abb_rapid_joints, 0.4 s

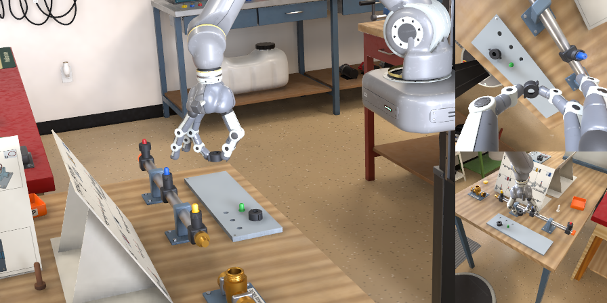R joints 45 34 26 118 -36 39 25, 495 -183 153, 0 0 -100, 81 -58 0, 27, tips 0 -26 175, 30 95 176, 0 24 177, -30 95 177. Torso joints 909. Base. Camera 786 1535 735, -17 -93 -32, -98 21 -7
MoveAbsJ [44.7,33.8,25.7,117.7,-36.1,39.3,24.7], vmax, fine, tool0;
g_MoveTo 26.9;
Set_thumb [0.0,-26.3,175.4];
Set_index [30.3,95.0,176.0];
Set_middle [0.0,23.9,177.3];
Set_ring [-30.3,94.9,176.5];
Set_torso [908.6];
Set_base [0.0,0.0,0.0];

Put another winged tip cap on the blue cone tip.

MoveAbsJ [50.6,38.3,35.9,111.8,-46.3,47.6,-20.2], vmax, fine, tool0;
g_MoveTo 12.4;
Set_thumb [0.0,-16.1,172.5];
Set_index [30.3,94.6,176.1];
Set_middle [0.0,8.6,172.0];
Set_ring [-30.3,95.1,176.0];
Set_base [-0.1,0.0,0.0];
